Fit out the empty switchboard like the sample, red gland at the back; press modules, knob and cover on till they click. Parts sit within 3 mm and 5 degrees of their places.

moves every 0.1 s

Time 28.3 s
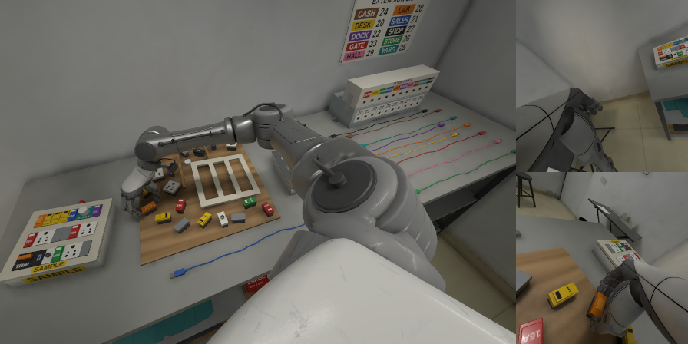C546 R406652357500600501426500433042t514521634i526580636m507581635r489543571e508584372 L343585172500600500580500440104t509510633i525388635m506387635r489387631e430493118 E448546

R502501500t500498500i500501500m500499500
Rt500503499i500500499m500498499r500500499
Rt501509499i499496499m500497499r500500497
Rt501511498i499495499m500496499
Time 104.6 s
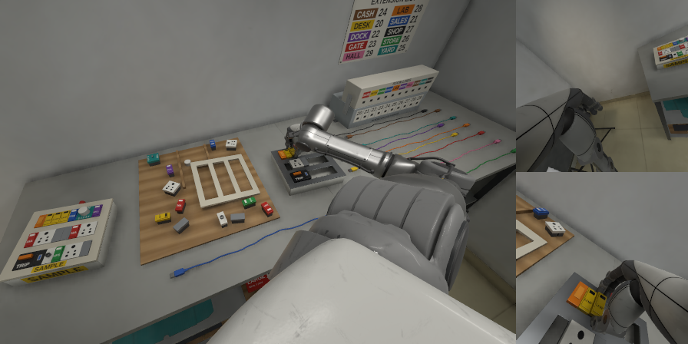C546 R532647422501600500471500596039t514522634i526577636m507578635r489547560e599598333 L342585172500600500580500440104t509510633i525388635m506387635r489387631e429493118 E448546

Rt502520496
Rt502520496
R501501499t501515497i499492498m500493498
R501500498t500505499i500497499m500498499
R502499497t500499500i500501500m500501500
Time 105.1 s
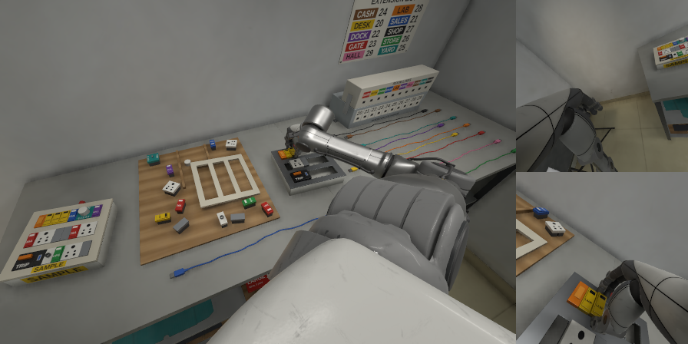C546 R532647422501600500471500596040t514521634i526578635m507578635r489547560e599598332 L342585172500600500580500440104t509510633i525388635m506387635r489387631e429493118 E448546

R502497497
R501494498t500499500
R501485498501500500500t500499500i499500500m500500499
R500478500t500497500i500502500m500502500
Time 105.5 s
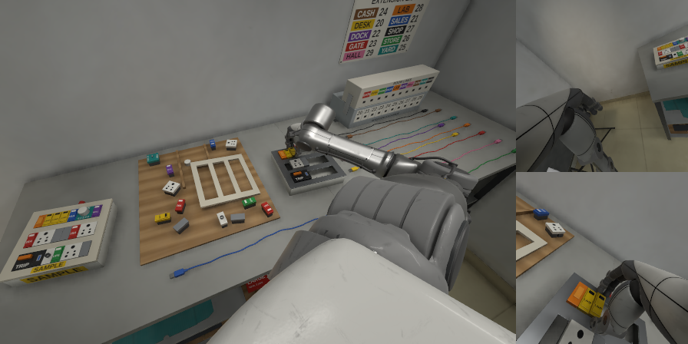C546 R532644421500600500471500596043t514520634i525580636m507580635r489547560e600596332 L342585172500600500580500440104t509510633i525388635m506387635r489387631e429493118 E448546

R496481510502500501500t499494500i500507500m500507500r500499503
R491489521503500501500t499492500i500510500m500510501r500497507
R489498526503500501500t498490500i500511500m500511500r500497507
R490501525503500501500t498490500i500511500m500510500r500498506
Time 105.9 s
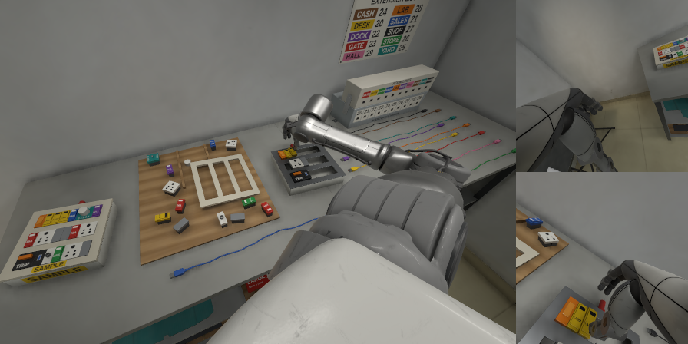C546 R529639429500600504471496596062t512511634i525590636m507590635r489544566e596595337 L342585172500600500580500440104t509510633i525388635m506387635r489387631e429493118 E448546

R494503516t499494500i500507500r500499504
R497504508r500500503
R500507502
R501509500
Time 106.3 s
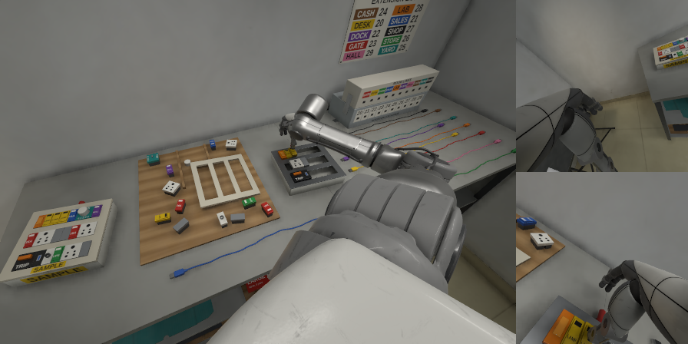C546 R527642434499600505471495596075t511505634i525597636m507596635r489544571e593597340 L342585172500600500580500440104t509510633i525388635m506387635r489387631e429493118 E448546

R501510499
R501514498
R501517499
R501520499
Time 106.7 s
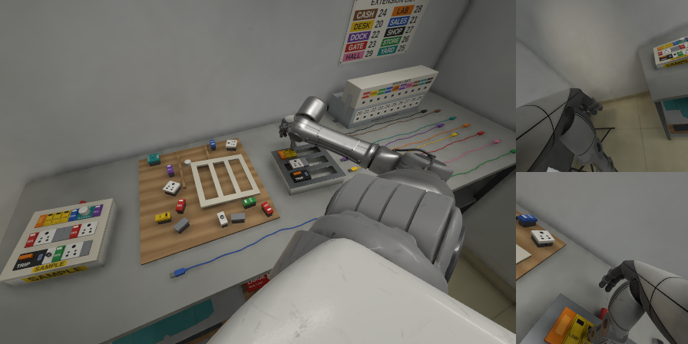C546 R527644434499600504471496596075t511505633i525597636m507596635r489544571e592598341 L342585172500600500580500440104t509510633i525388635m506387635r489387631e429493119 E448546

R501517499
hold
hold
R502516499t500501501
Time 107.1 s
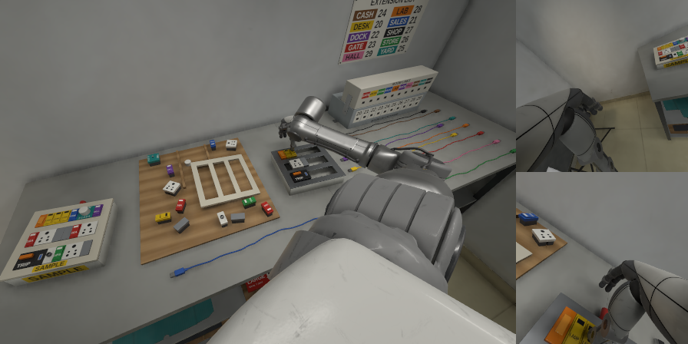C546 R527644435500600503470497595075t511505633i525597636m507596635r489544571e591598342 L342585173500600500580500440104t509510633i525388635m506387635r489387631e429493119 E448546

R502514499t500502501
R502505499
R502496499503500502500
R500489499503495502500t500501501
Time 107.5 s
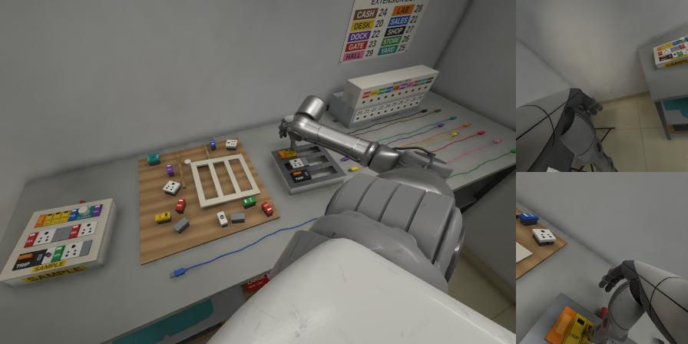C546 R527644434500600503470497595074t511506634i525597636m507596635r489544571e592597341 L342585172500600500580500440104t509510633i525388635m506387635r489387631e429493118 E448546

R498485497502490501500
R495486492502485501500t500499500
R491489487501482501500
R486492483500480500500t500499499
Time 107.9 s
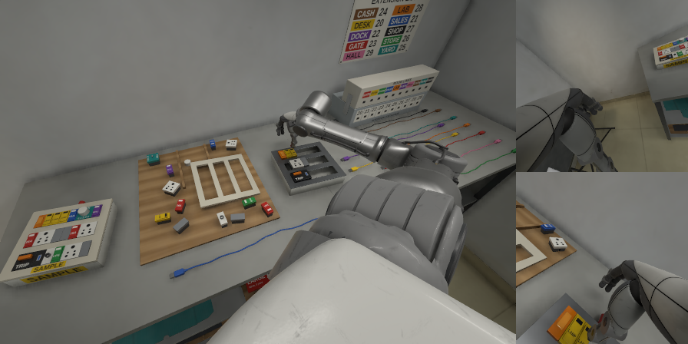C546 R525639431498600505453495588074t511506634i525597636m507596635r489544571e596591340 L342585172500600500580500440104t509510633i525388635m506387635r489387631e429493118 E448546

R481493481499480500500
R478495477499480500500e505480505
R474494473499480500500
R471495468499480500500
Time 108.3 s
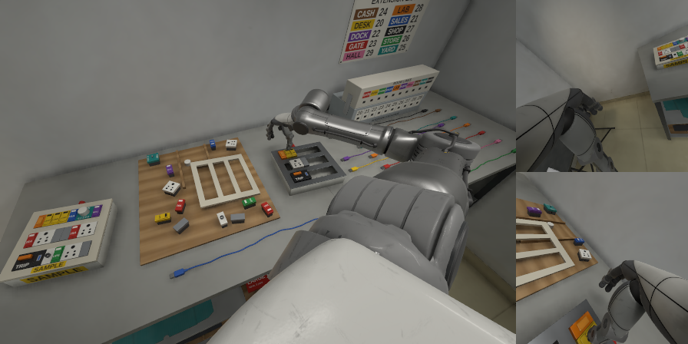C546 R516637422498600503430496571075t511505634i525597636m507596635r489544571e598583342 L342585172500600500580500440104t509510633i525388635m506387635r489387631e429493118 E448546

R468495465499480500500
R465496463499480500500
R463496462499480500500
R461498460499480500500
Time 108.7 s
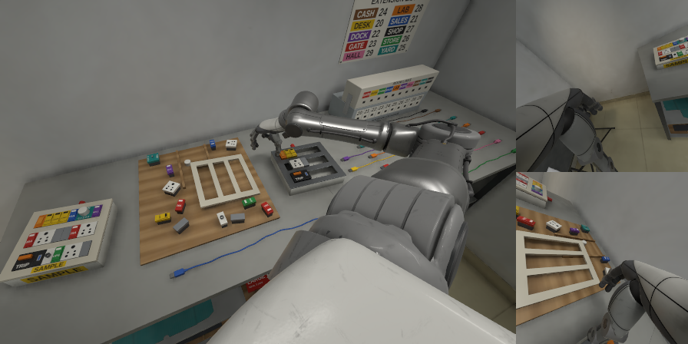C546 R502635408498600502413497549075t511505634i525597636m507596635r489544571e597580345 L342585172500600500580500440104t509510633i525388635m506387635r489387631e429493118 E448546

R460498459499481500500
R460498459499481500500
R461499459499481500500
R460499458499481500500
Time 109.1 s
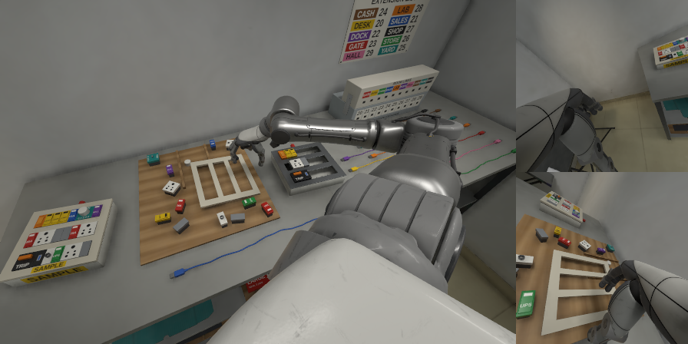C546 R486635391498600501403498524075t511505634i525597636m507596635r489544571e591579351 L342585172500600500580500440104t509510633i525388635m506387635r489387631e429493118 E448546

R460500458499481500500
R460500458499481500500
R460501458499480500500
R460501459500480500500
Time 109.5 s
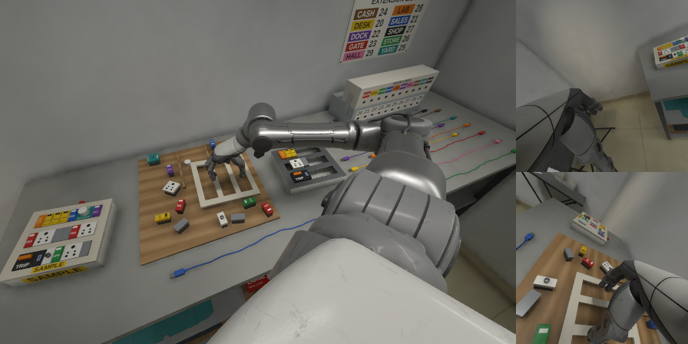C546 R469636374499600500400499497075t511505634i525597636m507596635r489544571e581583357 L342585172500600500580500440104t509510633i525388635m506387635r489387631e429493118 E448546

R460501459500480500500e462522515
R463502461499480500500e460523513
R465503463499480500500
R467503466500480500500
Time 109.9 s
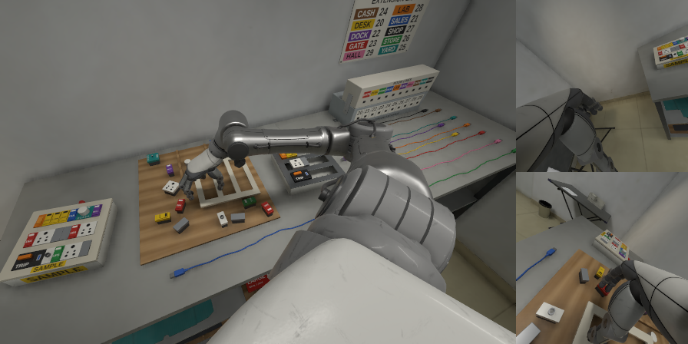C546 R454637359499600500405499469075t511505634i525597636m507596635r489544571e565591363 L342584172500600500580500440104t509510633i525388635m506387635r489387631e430493118 E448546

R470504468500480500500
R473505472500480500500
R476505475499481500500
R481505479499481500500
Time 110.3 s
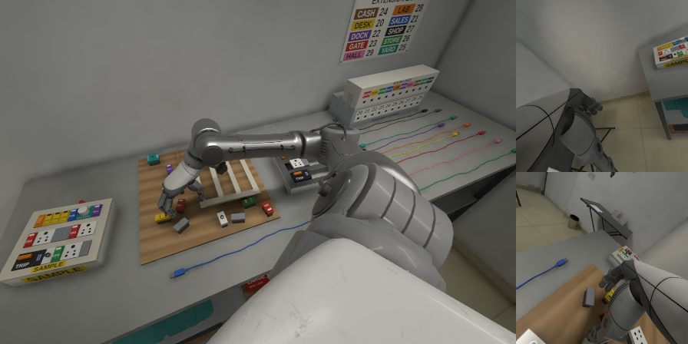C546 R444639348500600500416500446075t511505634i525597636m507596635r489544571e549596366 L342585172500600500580500440104t509510633i525388635m506387635r489387631e430493118 E448546

R485506483500481500500
R490506489500482500500
R494505493500485500500
R498503496500489500500
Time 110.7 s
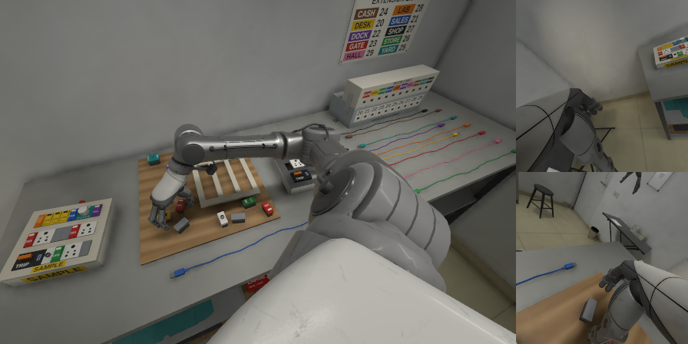C546 R437642342500600500434500425075t511505634i525597636m507596635r489544571e538597368 L342585172500600500580500440104t509510633i525388635m506387635r489387631e430493118 E448546

R500502498500493500500
R501501500500496500500
hold
hold
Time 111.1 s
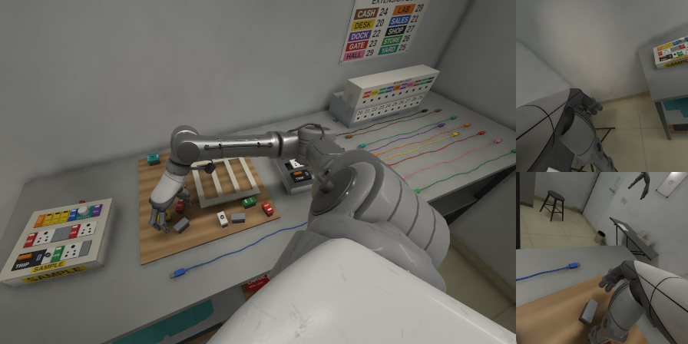C546 R437642341501600500440501420075t511505634i525597636m507596635r489544571e536597368 L342585172500600500580500440104t509510633i525388635m506387635r489387631e430493118 E448546

hold
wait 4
R502509500t501504500i500498500m500496500
R502517500500501501500t501508500i500495499m500493500
R502521499t502510500i500491499m500490500
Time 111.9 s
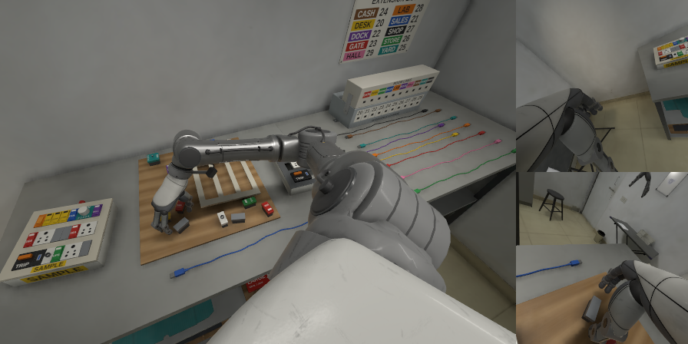C546 R437647341500600500439500421064t512511634i525593635m507591635r489544571e537599367 L342585172500600500580500440104t509510633i525388635m506387635r489387631e430493118 E448546

R501517499t502511500i500490500m500490500
R501513500t502511500i500490500m500489500
R501508500t501509500i500490500m500495500
Rt500502500i500495500m500495500
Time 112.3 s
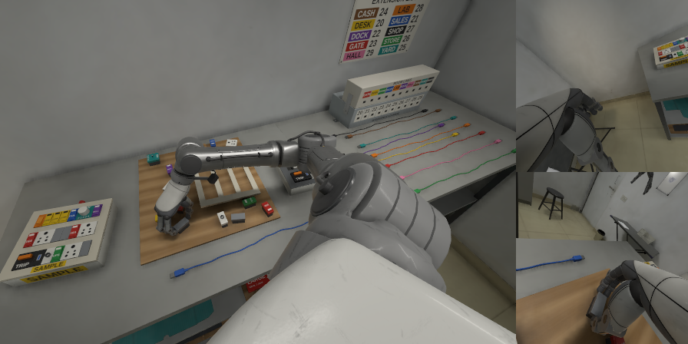C546 R437652341500600500439500421043t514522634i525581635m507581635r489544571e537601365 L342585172500600500580500440104t509510633i525388635m506387635r489387631e430493118 E448546

Rt499496500i500496500m499500500
R501500500t500502500i500499500m500498500
Rt501508499i500499500m500497499r500500498
Rt501512498i500497499m500495498r500500497
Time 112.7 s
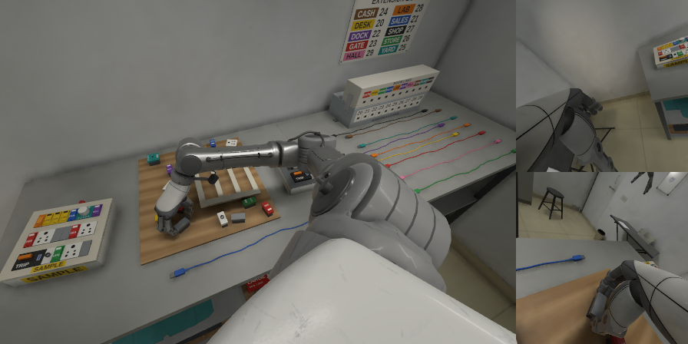C546 R437652341500600500439500421042t514521634i526580635m507579635r489544570e537601365 L342585172500600500580500440104t509510633i525388635m506387635r489387631e430493118 E448546

Rt500510498i499496499r500500497
Rt500510498i499493499m500493498r500500497
Rt500510499r500500497
R501498500t500510499i500494499r500500497
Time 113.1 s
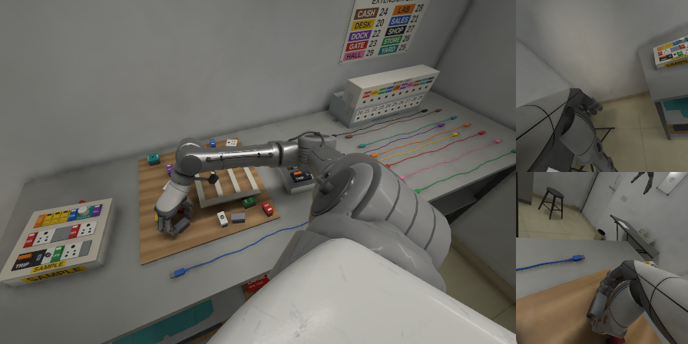C546 R437652341500600500439500421041t514521634i525578635m507578635r489544566e537602365 L342585172500600500580500440104t509510633i525388635m506387635r489387631e430493118 E448546

R501489500t500511498m499494499r500501497
R501479500t500511498r500501497
R503471500500497500500t500512498r500501497
R508468502500494500500t500511499
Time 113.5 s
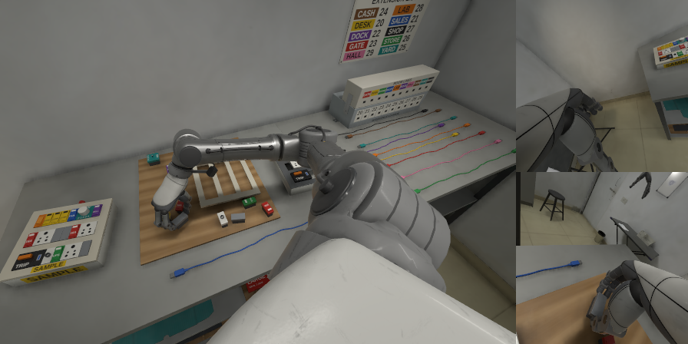C546 R438644341500600501441500419040t514521634i526578635m506578635r489545562e537598367 L342585172500600500580500440104t509510633i525388635m506387635r489387631e430493118 E448546

R522472509500490500500t500511498r500501498
R537480516500487500500t500511498
R548487521499486500500t500512498m500495499r500501499
R551491522499488499500t500511498
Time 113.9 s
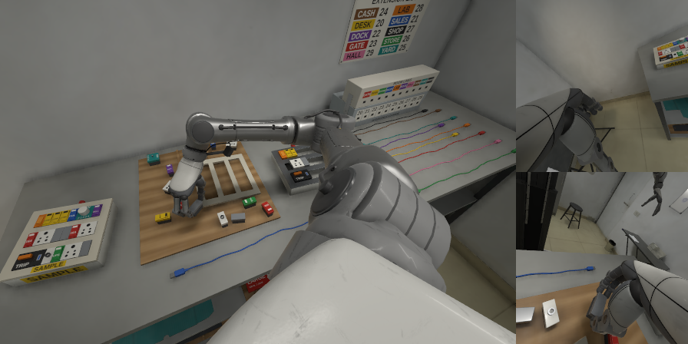C546 R453636348499600500456500410041t514521634i526578635m507578635r489546560e546588370 L342585172500600500580500440104t509510633i525388635m506387635r489387631e430493118 E448546

R552493522499490499500t500511498
R552495522500491499500t500511498
R552496522500491499500t500511498
R553497523500492499500t500511498
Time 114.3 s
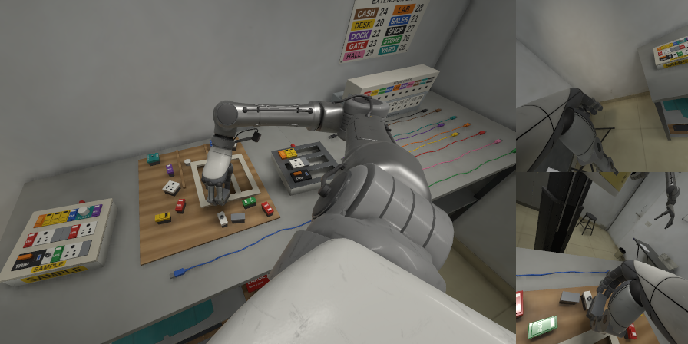C546 R473634357499600500468500405041t514521634i526578635m507578635r489546560e561578369 L342585172500600500580500440104t509510633i525388635m506387635r489387631e430493118 E448546

R552497522500492499500t500511498
R552497522500492499500t500511498
R552498522500493499500t500511498
R553498523500493499500t500511498
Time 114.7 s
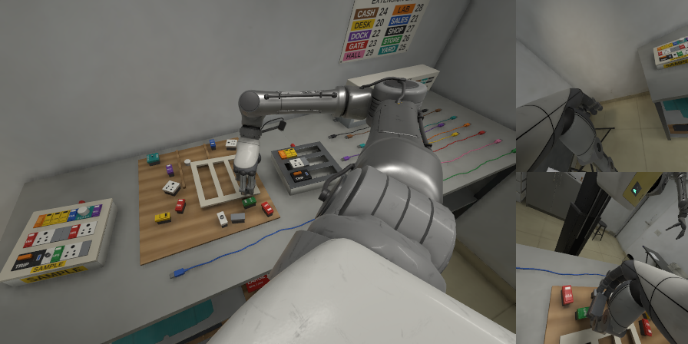C546 R494633366499600500478500403040t514521634i526578635m507578635r489546560e574565365 L342584172500600500580500440104t509510633i525388635m506387635r489387631e429493118 E448546

R552499522500493499500t500511498
R552499522500493499500t500511498
R552500521500493499500t499511498
R553499522500493499500t499511498
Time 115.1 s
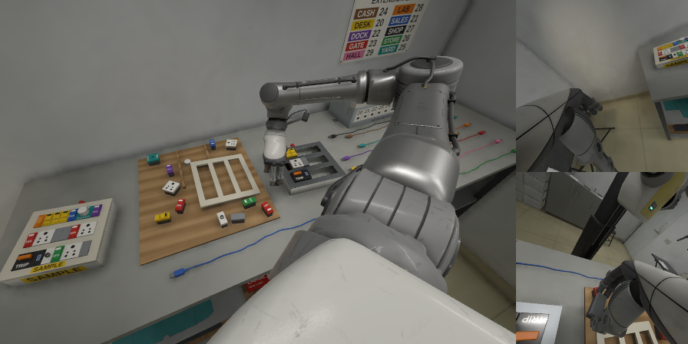C546 R512633374499600500486500401040t514521634i526578635m507578635r489546560e583553361 L342584172500600500580500440104t509510633i525388635m506387635r489387631e429493118 E448546

R552500522500493499500t499511498
R552500522500492499500t499511498
R552501521500492499500t499511498
R553501522501492499500t499511498
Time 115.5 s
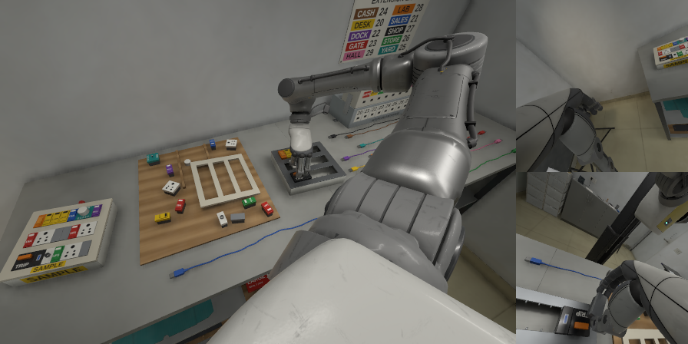C546 R535633385499600499498499400040t514521634i526578635m507578635r489546560e585543358 L342584172500600500580500440104t509510633i525388635m506387635r489387631e429493118 E448546

R553501521501491499500t499511498
R552502521501491499500t499511498
R552503521501490499500t499511498
R551504521500489499500t499511498e502502499
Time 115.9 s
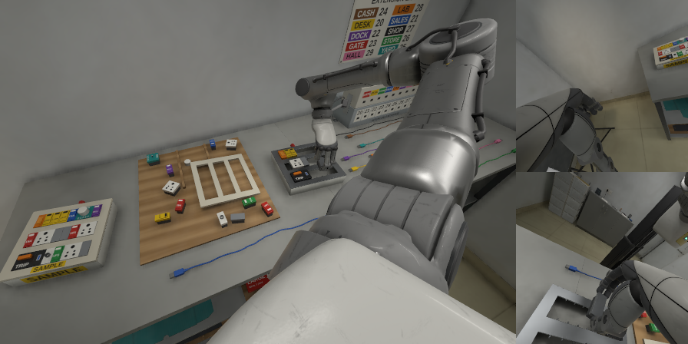C546 R556634394499600500512500401040t514521634i526578635m507578635r489546560e586538357 L342584172500600500580500440104t509510633i525388635m506387635r489387631e429493118 E448546

R545505518500487499500t499511498e503507499
R536506515501487499500t499511498
R523506508501490499500t499511498
R511504503501493499500t499511498
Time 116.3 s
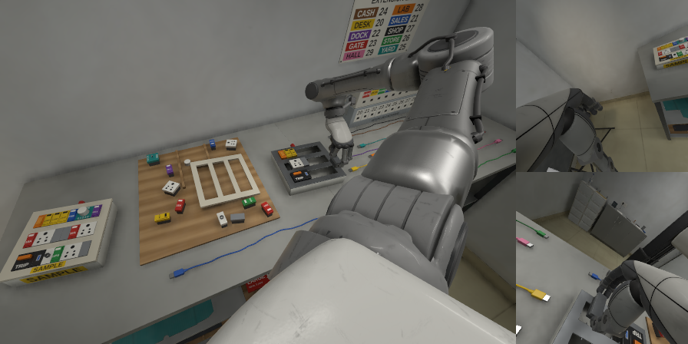C546 R568636399499600500527500404040t514521634i526578635m507578635r489546560e587541356 L342584172500600500580500440104t509510633i525388635m506387635r489387631e429493118 E448546

R504502500501496499500t499511498
Rt499511498
Rt499511498
Rt499511498
Rt499511498
Rt499511498
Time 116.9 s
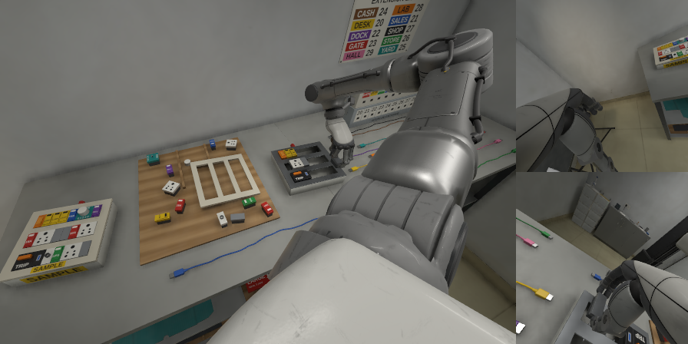C546 R568637399500600500529500404040t514521634i526578635m507578635r489546560e588542356 L342584172500600500580500440104t509510633i525388635m506387635r489387631e429493118 E448546

Rt499511498i499496500
R500499498t499511498
Rt499511498
Rt498511498i500495499
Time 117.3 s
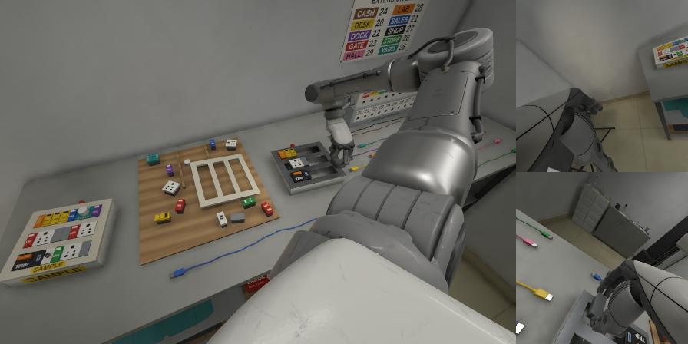C546 R568637399500600500529500404041t514522634i525579636m507579635r489546560e588542356 L342584172500600500580500440104t509510633i525388635m506387635r489387631e429493118 E448546

Rt498511498
Rt498511498
R500502498502500500500t499518496i499491498m500491497r500500501
R500507498506500501500t500527493i499487497m500486496
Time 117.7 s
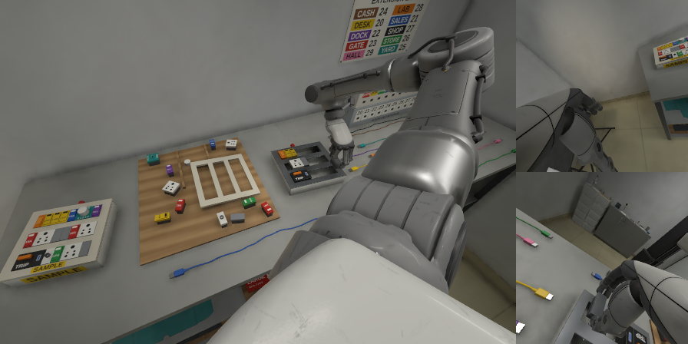C546 R568638399499600502529502404040t514522634i525578635m507578635r489546561e588541356 L342584172500600500580500440104t509510633i525388635m506387635r489387631e429493118 E448546

R501511497507499502500t500528492
R501511497507499502500t500529492i499486497m499485495r500500499
R500508497t500528492i498486497
R500505498502500501500t500527493m499486495
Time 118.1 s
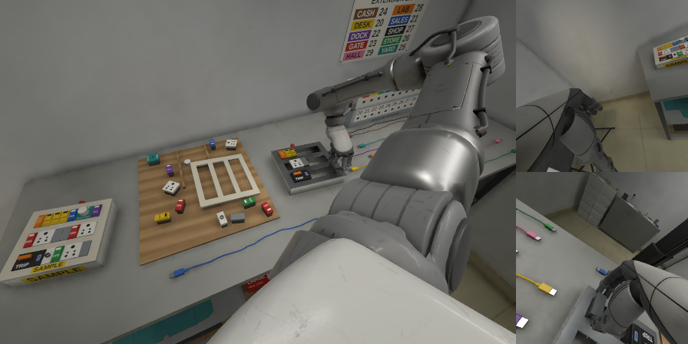C546 R568642399497599510530510405039t514522634i526578635m507578635r489546560e587538356 L342585172500600500580500440104t509510633i525388635m506387635r489387631e429493118 E448546

R500504498t500525493i498488497m500487496
R501503497t500524494m500488496
R502503498499500499500t499522495i499489498m500489497
R501504501495500498500t499521495i499490498
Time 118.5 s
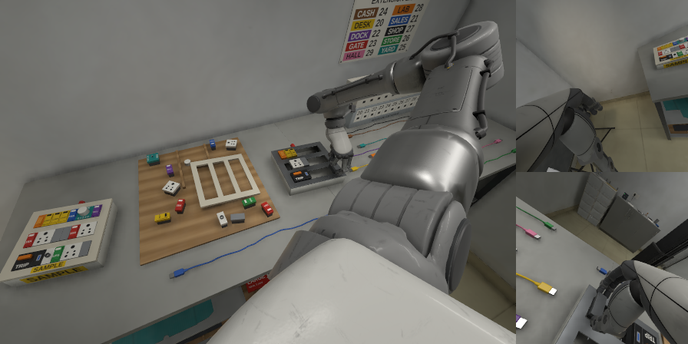C546 R569644399498600509530509405039t514522634i525578635m507578635r489546560e588539355 L342585172500600500580500440104t509510633i525388635m506387635r489387631e429493118 E448546

R499507502493500498500t499521495i499491498m499490497
R499509502493500498500t499520495
R500507501495500498500t499520495
Rt499523495i499489498m500489497
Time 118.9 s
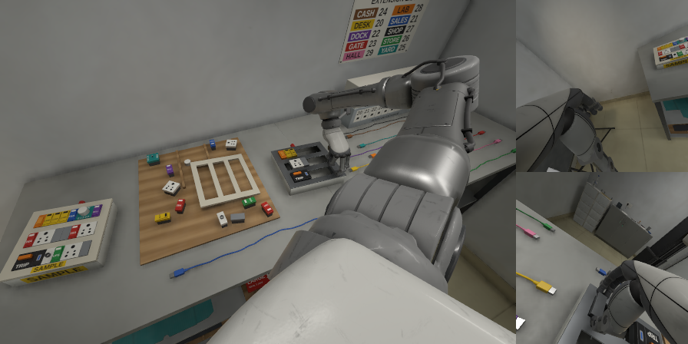C546 R568646399500600500530500405039t514522634i525577635m507578635r489546560e589552357 L342585172500600500580500440104t509510633i525388635m506387635r489387631e429493118 E448546

Rt500528493i499487498m500487496
R501501499t500529492i499487497m500486496
Rt500529492m499486496
R501500500t500515497i499493499m499493498
R501499501t500499500i499500500m499500500
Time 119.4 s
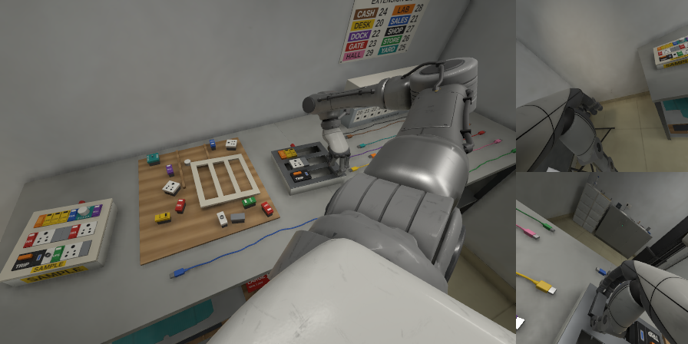C546 R568646399500600500530500405039t514522634i526577635m507578635r489546560e589553357 L342585172500600500580500440104t509510633i525388635m506387635r489387631e429493118 E448546

R501497501i500501500m500501500
R500496500t500499500
R500491500i500501500m501500500
R500483500t500499500m500500499
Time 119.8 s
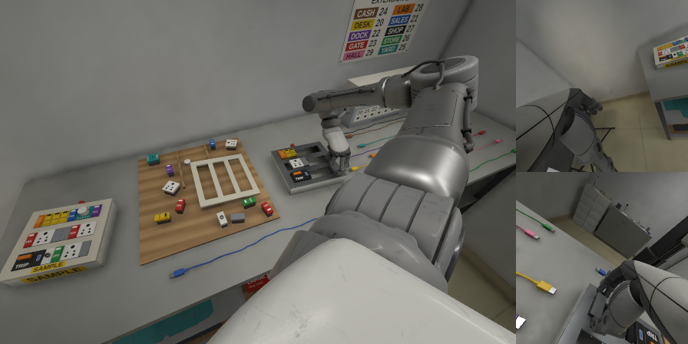C546 R568645400500600500530500405044t514520634i525580635m507580636r489546560e589551357 L342584172500600500580500440104t509510633i525388635m506387635r489387631e429493118 E448546

R503481493498500500500t499496500i500504500m500504500r500500501
R507487482497500499500t499492500i500508500m500509500r500498505
R511495475497500499500t498490500i500511500m500511500r500499506
R511498474497500499500t498490500i500511500m500511500r500499506
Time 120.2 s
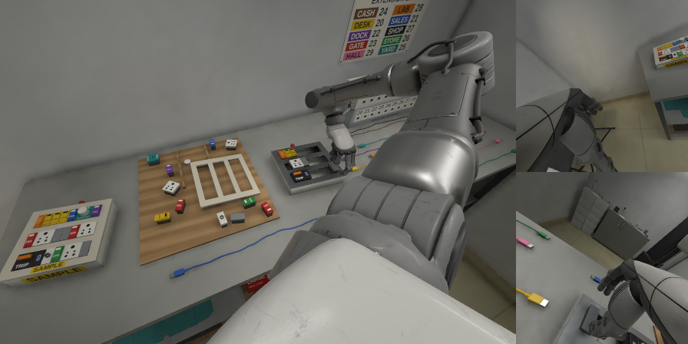C546 R570640394502600497530497405059t512513634i525588636m507588635r489545564e588541356 L342585172500600500580500440104t509510633i525388635m506387635r489387631e429493118 E448546

R509501479t499492500i500509500m500509500r500499506
R506504486i500505500r500499505
R503507493
R501508498
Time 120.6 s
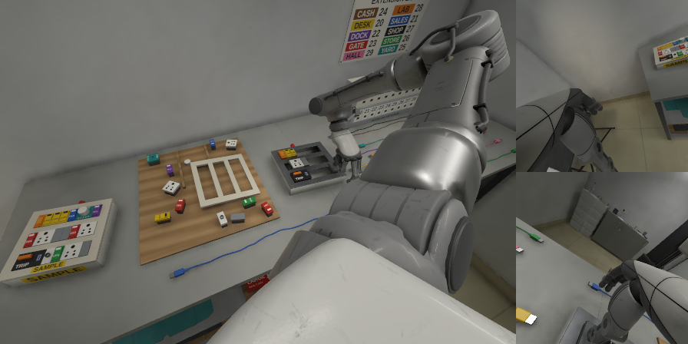C546 R573642388502600496530495405075t511505634i525597636m507597635r489544571e587536356 L342585172500600500580500440104t509510633i525388635m506387635r489387631e429493118 E448546

R501509499
R501510499
R501514498
R500517498
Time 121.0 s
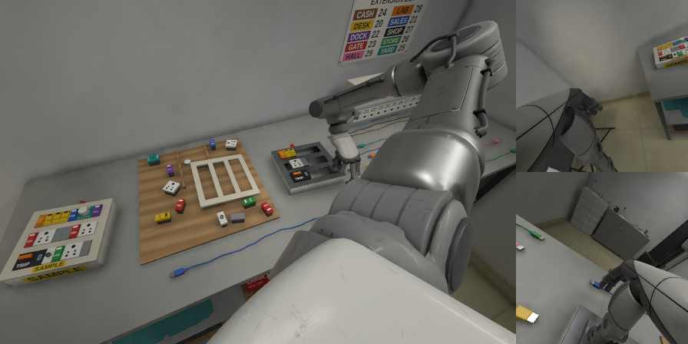C546 R573644390502600498530497405075t511506634i525597636m507597635r489544571e589539356 L342585173500600500580500440104t509510633i525388635m506387635r489387631e429493119 E448546

R501518498497500500500
R502514499
hold
hold
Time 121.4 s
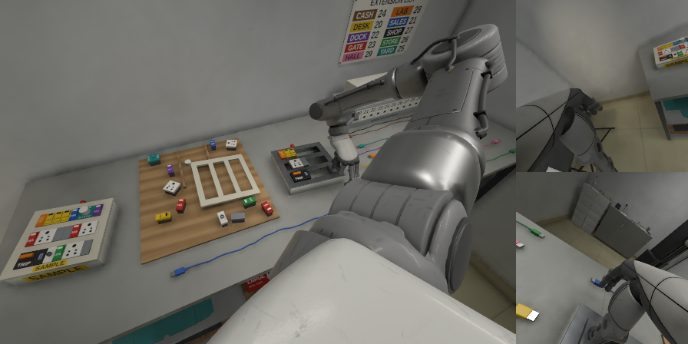C546 R573645390501600500530500404074t511506633i525597636m507597635r489544571e590540357 L342585173500600500580500440104t509510633i525388635m506387635r489387631e429493120 E448546

Rt500498501
R503507499m499499500
R503498499
R497488499494502499500
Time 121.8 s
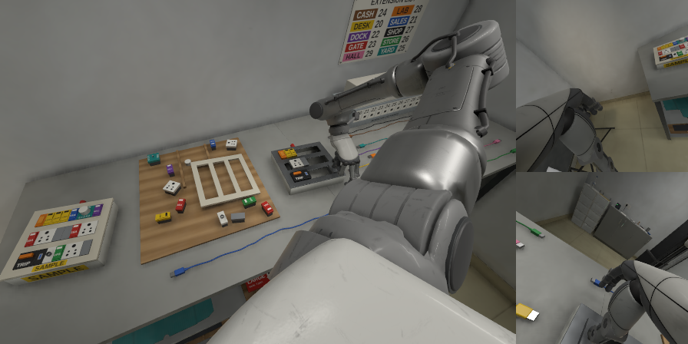C546 R573645389501600499530499404074t511506634i525597636m507596635r489544571e589539356 L342585173500600500580500440104t509510633i525388635m506387635r489387631e429493119 E448546

R485479498496506499500t500497501
R470476496499508500500t500501500
R456482494500509500500
R448489494500508500500
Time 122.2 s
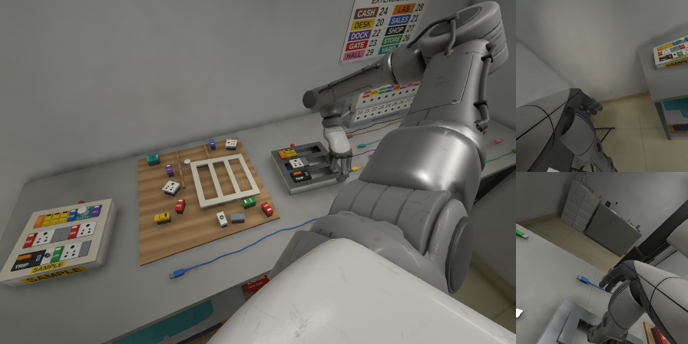C546 R562637388501600497520497402074t511506634i525597636m506596635r489544571e586534356 L342584172500600500580500440104t509510633i525388635m506387635r489387631e429493118 E447546

R445494496499507500500
R445496497500506501500
R444497497500505501500
R444497496500505501500
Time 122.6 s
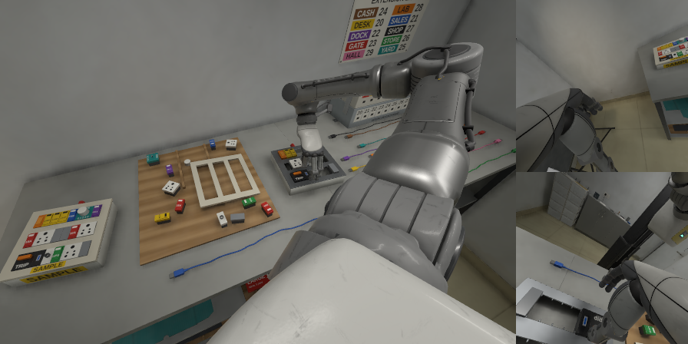C546 R541635386501600497512497401074t511506634i525597636m506596635r489544571e586549358 L342584172500600500580500440104t509510633i525388635m506387635r489387631e429493118 E448546

R444498496500505501500
R444498495501505501500
R444499495501505501500
R444499496501505501500
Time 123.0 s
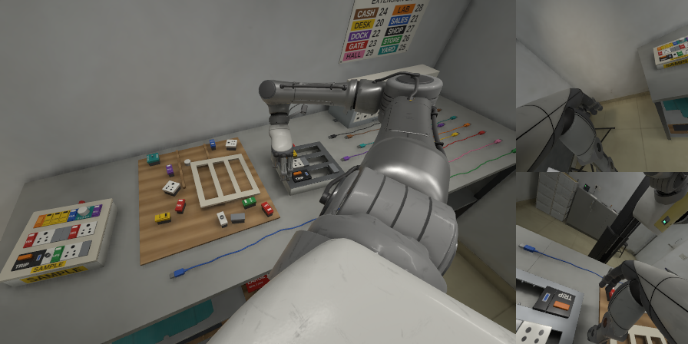C546 R516635385501600497504497400074t511506634i525597636m506596635r489544571e578564364 L342584172500600500580500440104t509510633i525388635m506387635r489387631e429493118 E448546

R445499496500505501500
R445499497500505501500
R445500496501504501500
R445500496501504501500
